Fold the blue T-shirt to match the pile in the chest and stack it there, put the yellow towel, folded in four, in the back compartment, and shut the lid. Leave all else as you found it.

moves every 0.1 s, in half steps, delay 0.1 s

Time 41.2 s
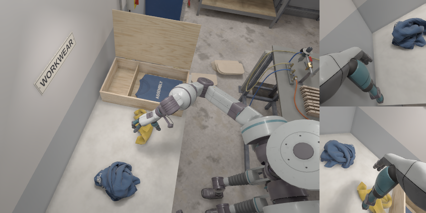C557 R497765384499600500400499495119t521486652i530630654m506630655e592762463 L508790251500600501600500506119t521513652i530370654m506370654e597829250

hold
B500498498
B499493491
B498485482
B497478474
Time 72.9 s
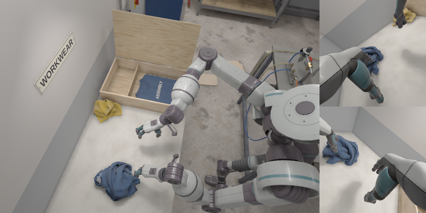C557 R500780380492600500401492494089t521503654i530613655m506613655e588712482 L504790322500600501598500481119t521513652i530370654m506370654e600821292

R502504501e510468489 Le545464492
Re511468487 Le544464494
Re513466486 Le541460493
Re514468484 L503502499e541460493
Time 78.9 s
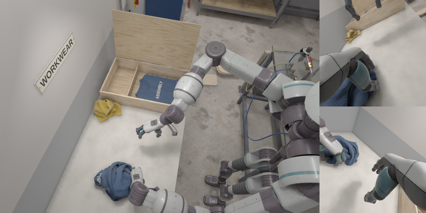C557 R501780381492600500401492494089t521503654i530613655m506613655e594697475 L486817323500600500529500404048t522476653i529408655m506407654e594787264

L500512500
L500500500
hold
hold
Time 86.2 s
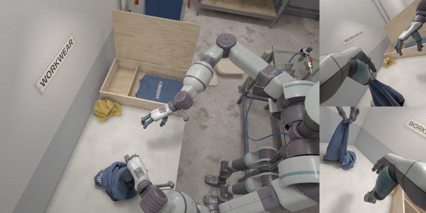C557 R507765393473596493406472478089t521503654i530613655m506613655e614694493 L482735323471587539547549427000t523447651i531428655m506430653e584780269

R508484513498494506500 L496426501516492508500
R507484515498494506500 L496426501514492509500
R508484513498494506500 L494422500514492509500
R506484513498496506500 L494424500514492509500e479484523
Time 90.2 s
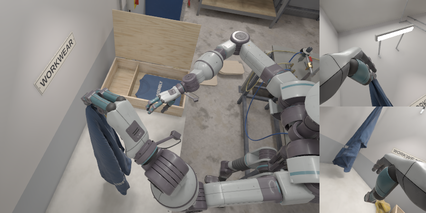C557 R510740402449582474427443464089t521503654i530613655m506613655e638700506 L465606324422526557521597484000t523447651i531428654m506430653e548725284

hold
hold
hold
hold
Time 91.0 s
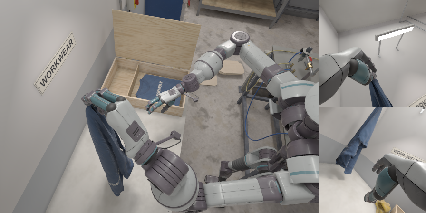C557 R510740402449582474427443464089t521503654i530613655m506613655e638700506 L465606324422526557521597484000t523447651i531428654m506430653e548725284

hold
hold
hold
hold
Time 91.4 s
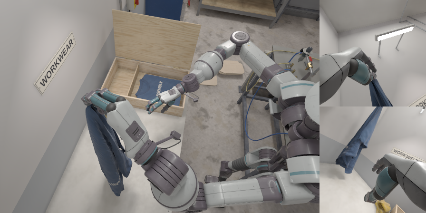C557 R510740402449582474427443464089t521503654i530613655m506613655e638700506 L465606324422526557521597484000t523447651i531428654m506430653e548725284

hold
hold
hold
hold
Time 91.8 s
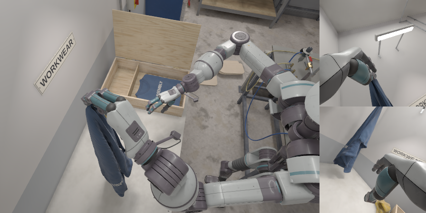C557 R510740402449582474427443464089t521503654i530613655m506613655e638700506 L465606324422526557521597484000t523447651i531428654m506430653e548725284

hold
hold
hold
hold
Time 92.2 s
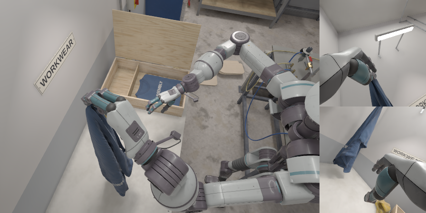C557 R510740402449582474427443464089t521503654i530613655m506613655e638700506 L465606324422526557521597484000t523447651i531428654m506430653e548725284

hold
hold
hold
hold
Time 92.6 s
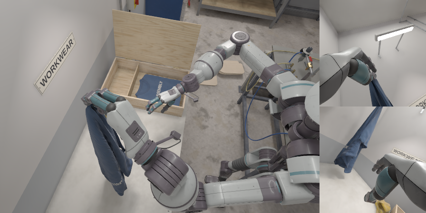C557 R510740402449582474427443464089t521503654i530613655m506613655e638700506 L465606324422526557521597484000t523447651i531428654m506430653e548725284

hold
hold
hold
hold
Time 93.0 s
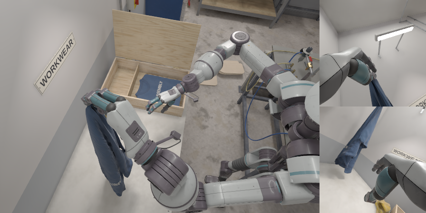C557 R510740402449582474427443464089t521503654i530613655m506613655e638700506 L465606324422526557521597484000t523447651i531428654m506430653e548725284

hold
hold
hold
hold
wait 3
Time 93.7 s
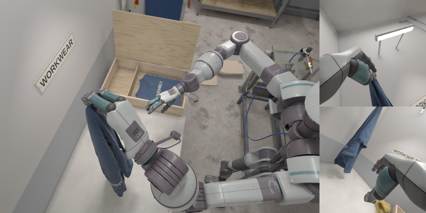C557 R510740402449582474427443464089t521503654i530613655m506613655e638700506 L465606324422526557521597484000t523447651i531428654m506430653e548725284

hold
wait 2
L499498504500490500500
L493498508500480500500
L491498514499476502500
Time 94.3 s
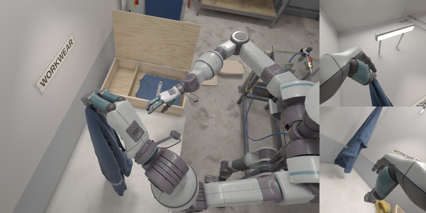C557 R510740402449582474427443464089t521503654i530613655m506613655e638700506 L464606324419526553522597486000t523447651i531428654m506430653e548726286

L492498516499476502500e501506511
L491500514500476500500e501504496
R501500498 L490498509500476500500e501502504
L490498509499478502500e500500506
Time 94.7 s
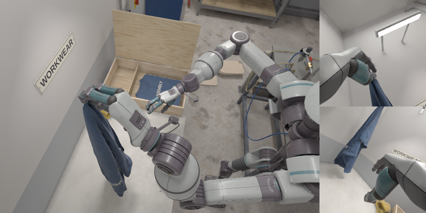C557 R510741402449582474427443464089t521503654i530613655m506613655e638700506 L462606326411526538524597490000t523447651i531428654m506430653e548726288

L491500514499478502500e499498502
L489500513500476500500e499498508
L491498514500476500500e499492510
L489498513500476500500e497490501
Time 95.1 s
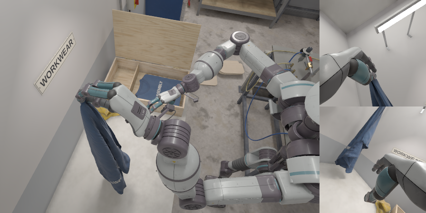C557 R510741402449582474426443464089t521503654i530613655m506613655e638700506 L459606327407526525525597493000t523447651i531428654m506430653e547726289

L490498511500476500500e496488494
L489500509500476500500e495486496
L488500511499478502500e497488509
L489498513499478502500e497484509
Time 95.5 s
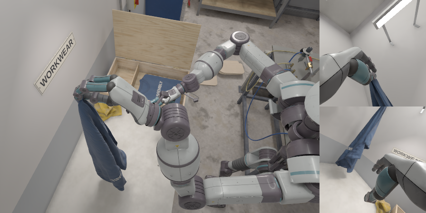C557 R510741402449582474427443464089t521503654i530613655m506613655e638700506 L457606329404526506526597499000t523447651i531428654m506430653e547723289

L488498515500476500500e494480504
L487498512500476500500e495480509
L488500511500478500500e497480509
L494498506500486500500e497484503
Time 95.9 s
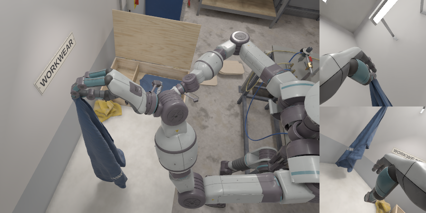C557 R510741402449582474426443464089t521503654i530613655m506613655e638700506 L454606331404526490526597503000t523447651i531428654m506430653e546718291

hold
hold
hold
hold
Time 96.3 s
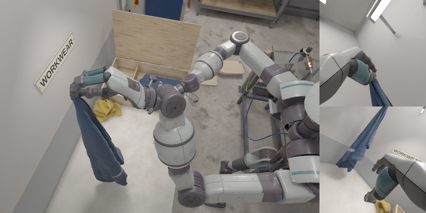C557 R510741402449582474427443464089t521503654i530613655m506613655e638700506 L453606332404526486525597504000t523447651i531428654m506430653e545717291

hold
hold
L501498503
hold
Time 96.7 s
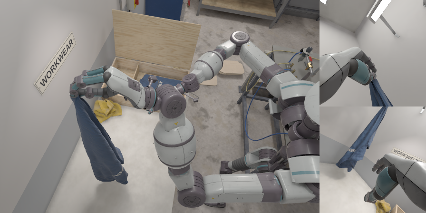C557 R510741402449582474427443464089t521503654i530613655m506613655e638700506 L454606332404526486525597504000t523447651i531428654m506430653e545717291

hold
hold
L500500500
hold
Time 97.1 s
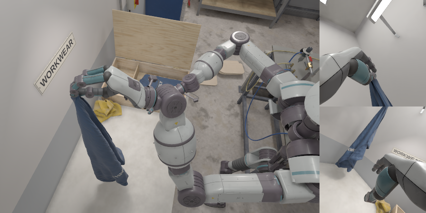C557 R510741402449582474427443464089t521503654i530613655m506613655e638700506 L454605332404526486525597504000t523447651i531428654m506430653e545717291

hold
hold
hold
hold
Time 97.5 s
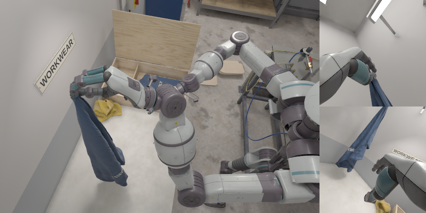C557 R510741402449582474427443464089t521503654i530613655m506613655e638700506 L453606332404526486526597504000t523447651i531428654m506430653e545717291

hold
hold
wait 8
R501500498499500497500
R501500492493500495500
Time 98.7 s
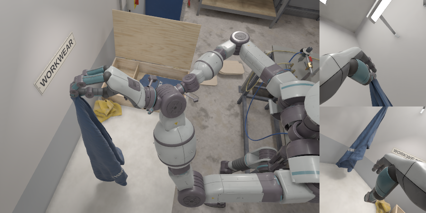C557 R510741402449582474426443464089t521503654i530613655m506613655e638700506 L453606332404526486526597504000t523447651i531428654m506430653e545717291

R503498484486500491500
R505498479479502486500
R505494472472504482500
R505494466465504477500e486494493
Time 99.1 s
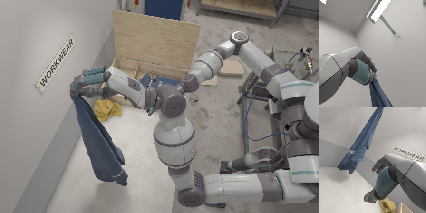C557 R511740397455582465422445471089t521503654i530613655m506613655e637701505 L454606332404526486525597504000t523447651i531428654m506430653e545717291

R506488460460504474500
R507482456456504468500
R508484452451506464500e478496490
R505476449446508460500e476494490
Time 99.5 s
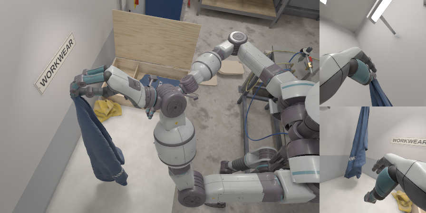C557 R513737388471576441410457489089t521503654i530613655m506613655e632699503 L454606332404526486526597504000t523447651i531428654m506430653e545717291

R504470446444508455500e474494489
R502464446439510451500e473494486
R499460449435512448500e473494486
R496454452434512445500e472492484
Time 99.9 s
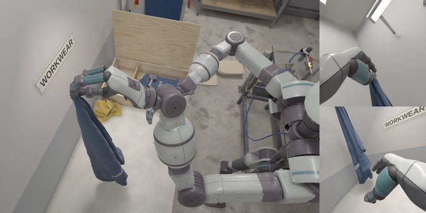C557 R515730375488550414401490508089t521503654i530613655m506613655e626698500 L453606332404526486526597504000t523447651i531428654m506430653e545717291

R490452454432512440500e472492484
R485450457431514436500e468492483
R481452464430514433500e468492483
R475454468431514431500e469492481
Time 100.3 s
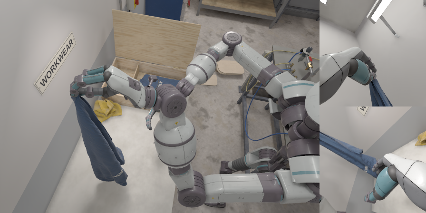C557 R513718366492511401406533511089t521503654i530613655m506613655e622696498 L454605332404526486525597504000t523447651i531428654m506430653e545717291

R469452472431516430500e469490479
R469458474432516428500e470486477
R465470479433514426500e469488479
R461472484433514426500e469486479
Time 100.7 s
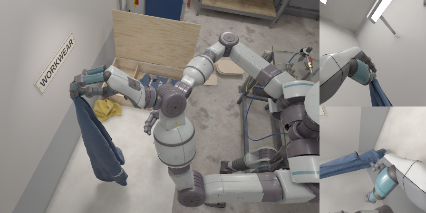C557 R505706359472464411442580486089t521503654i530613655m506613655e613694492 L454606332404526486526597504000t523447651i531428654m506430653e546717291

R460480486434516426500e469484479
R462486487438516430500
R464490488438514428500
R467498486442514429500
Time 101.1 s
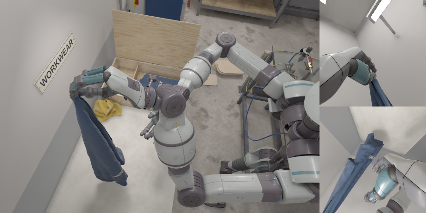C557 R496701357440450438484584448089t521503654i530613655m506613655e607691487 L453605332404526486525597504000t523447651i531428654m506430653e545717291

R470502488445512434500
R473504486450512438500
R477514488453512441500
R481508487455512446500
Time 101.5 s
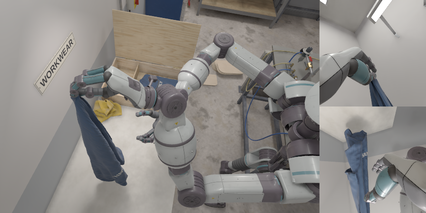C557 R489703356416463460511560421090t521503654i530613655m506613655e603688484 L454606332404526486526597504000t523447651i531428654m506430653e545717291

R486510487460510450500
R490508486464510456500
R491510489469508462500
R493510491471508467500
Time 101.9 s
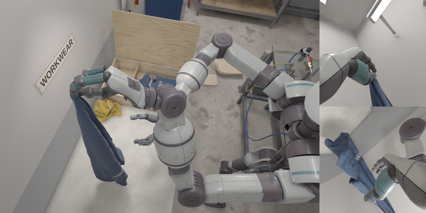C557 R485706353403490476521523405089t521503654i530613655m506613655e599685480 L454605332404526486525597504000t523447651i531428654m506430653e545717291

R493510491476506471500
R494506492483506477500
R498504495487504483500
R501504496491502490500
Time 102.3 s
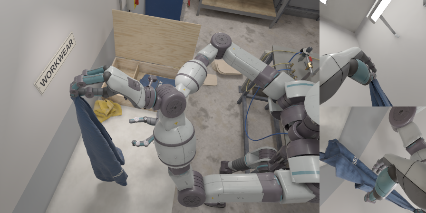C557 R483708352402506481519503402089t521503654i530613655m506613655e597684478 L453606332404526486525597504000t523447651i531428654m506430653e545717291

R501502498
hold
hold
hold
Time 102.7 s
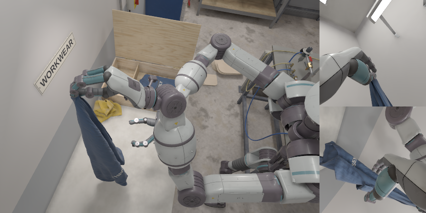C557 R483709351402508482518500402089t521503654i530613655m506613655e597686478 L454605332404526486525597504000t523447651i531428654m506430653e545717291

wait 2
R494500498t500501500i500498500m500497500
R489500496t500502500i500497500m500495500
R487500495501500498500
R485500495t500504500i500497500m500495500
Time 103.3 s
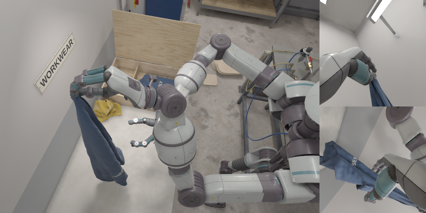C557 R481709351402508481519500402086t521504654i530611655m506610655e596685476 L454606332404526486526597504000t523447651i531428654m506430653e545717291

R485498495t500502500i500497500m500495500
R487500495t500503500i500495500m500495500
R487500495t500506500i500497500m500495500
R487500495t500509500i500496500m500495500
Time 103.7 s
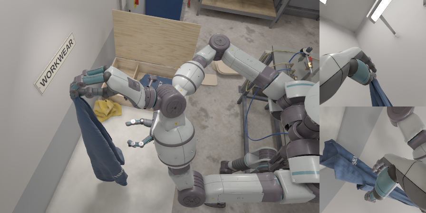C557 R479709350402509482519500402079t521507654i530607655m506604655e594685475 L453606332404526486526597504000t523447651i531428654m506430653e545717291

R487500495t500509500i500496500m500495500
R487500495t500508500i500495500m500495500
R485500495t500502500i500496500m500495500
R485500495t500503500i500495500m500495500
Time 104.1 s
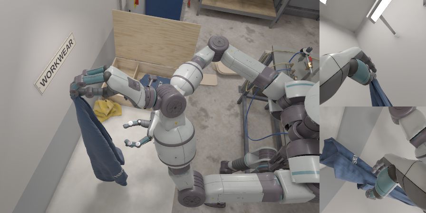C557 R475709349402509482519500402061t521518654i530601655m506598655e592686472 L454606332404526486526597504000t523447651i531428654m506430653e545717291

R487500495i500495500m500496500
R487500495t500505500i500494500m500495500
R487498495i500494500m500496500
R487498494t500504500i500494500
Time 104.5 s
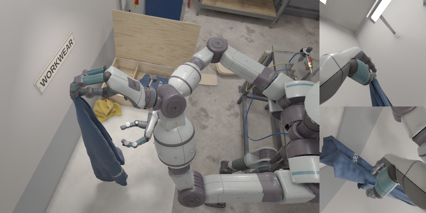C557 R472709348402509482518500402052t521521654i530595655m506592655e590687470 L454606332404526486526597504000t523447651i531428654m506430653e545717291

R492500497t500505500i500495500
Rt500504499i500497499m500498499
Rt501511498i500493499m500496499
Rt500501500i500499500m499500500
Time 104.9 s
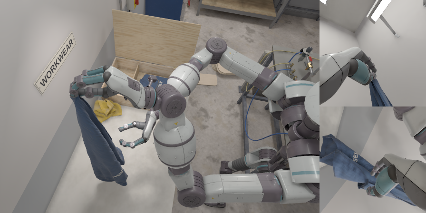C557 R471709347402509482519500402042t521526653i530589654m506589654e590687470 L453606332404526486526597504000t523447651i531428654m506430653e545717291

Ri500501500m500501500
hold
Rm500501500
R498498499
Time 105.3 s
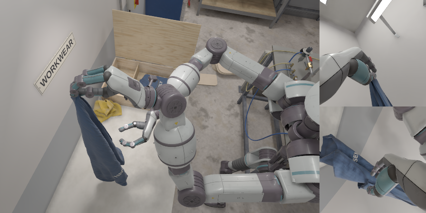C557 R471709347402509482519500402042t521527654i530589654m506589654e590687470 L454606332404526486526597504000t523447651i531428654m506430653e545717291

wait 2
R502500501
hold
R492496497t500502499
R480492491t500501499i500499500m500499500
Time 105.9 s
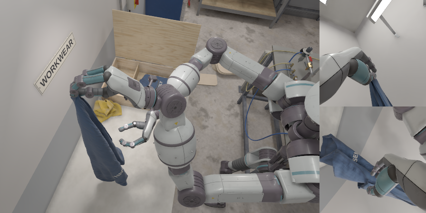C557 R470708347402509482518500402041t521527653i530589654m506589654e589687469 L454606332404526486525597504000t523447651i531428654m506430653e545717291

R471490486t500502500i500498500m500497500
R469490487t500506500i500497500m500499500
R470492488t500500501i500500501
R471494492t500503499i500498500m500499500
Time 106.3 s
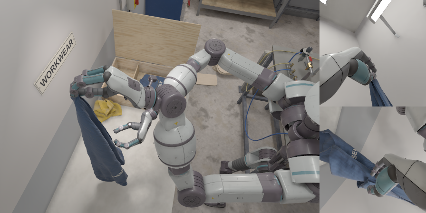C557 R464706344402509481519500402036t522531653i530587655m506588654e586686464 L453606332404526486526597504000t523447651i531428654m506430653e545717291

R472496495t500498500i500500501
R473498497i500499500
R473502497i500501500
R473502497
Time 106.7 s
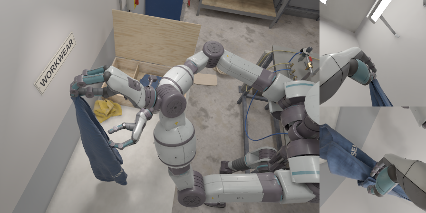C557 R458706343402509481519500402036t521530653i530586655m506587654e583687460 L454605332404526486526597504000t523447651i531428654m506430653e545717291

R480500497
R490500499
hold
hold
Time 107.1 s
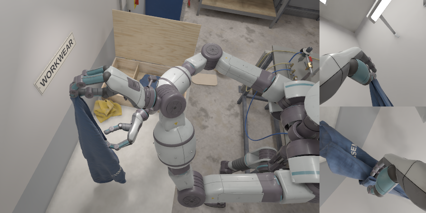C557 R455706343402509481519500402037t521530653i530587655m506587654e582688459 L453606332404526486526597504000t523447651i531428654m506430653e545717291

hold
hold
hold
hold
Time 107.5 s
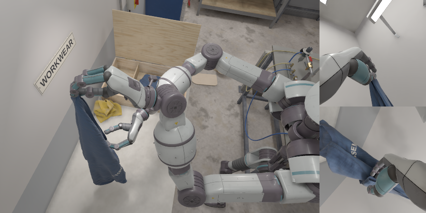C557 R455706343402509482519500402037t521530653i530587655m506587654e582688459 L454606332404526486526597504000t523447651i531428654m506430653e545717291

hold
hold
hold
hold
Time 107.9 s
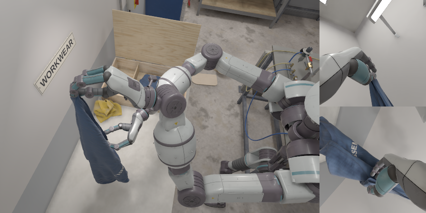C557 R455706343402509482519500402037t521530653i530587655m506587654e582688459 L454606332404526486525597504000t523447651i531428654m506430653e545717291

hold
hold
hold
hold
